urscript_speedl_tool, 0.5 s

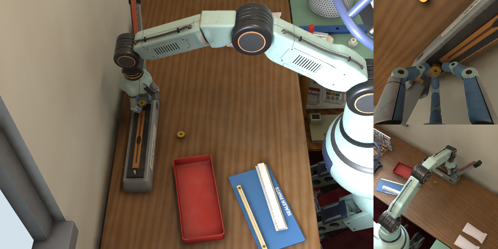R -237 1221 1096, 0 99 14, -97 3 -24, 30, tips 0 -23 147, 20 11 147, -20 11 146. Base. Camera 1317, -6 77 63, 100 8 0

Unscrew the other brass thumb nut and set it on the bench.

speedl(in_tool([0.000, 0.000, 0.000, 0.01, -0.01, 1.98]), a=5)
rq_move(200)
set_thumb([0.000, 0.000, 0.000])
set_index([0.000, 0.000, 0.000])
set_middle([0.000, 0.000, 0.000])
set_base([0.000, 0.000, 0.000])
